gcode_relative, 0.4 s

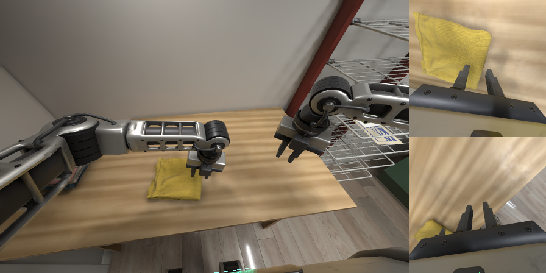R 343 -278 971, 0 0 -100, -61 -79 0, 24. L 358 -15 872, 3 21 -98, -14 -97 -21, 38. Base. Head -6 49. Camera 118 -8 1345, 66 -7 -75, -10 -99 0

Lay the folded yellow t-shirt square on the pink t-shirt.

T1 G91 G1 X2.1 Y-5.4 Z0.2 A0.2 B0.0 C-0.5 S24.1
T2 G91 G1 X-0.3 Y-0.8 Z-1.4
